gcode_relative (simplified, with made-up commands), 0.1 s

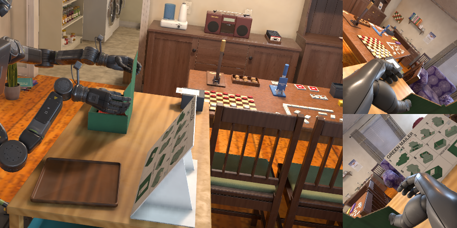R 622 -65 190, 75 64 -18, 65 -76 0, 52, tips 15 13 124, 21 81 125, 4 80 125, -13 80 122, -28 83 109. L 622 337 190, 75 -64 -17, -65 -76 0, 52, tips 15 -13 124, 21 -80 126, 4 -80 125, -12 -81 121, -28 -84 110. Base. Camera 772 -1620 779, 2 93 -38, 99 2 12

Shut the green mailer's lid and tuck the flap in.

T1 G91 G1 X5.5 Y-6.0 Z0.6 A0.0 B0.0 C0.0 S52.3
T2 G91 G1 X6.3 Y5.1 Z0.5 A0.0 B0.0 C0.0 S52.0
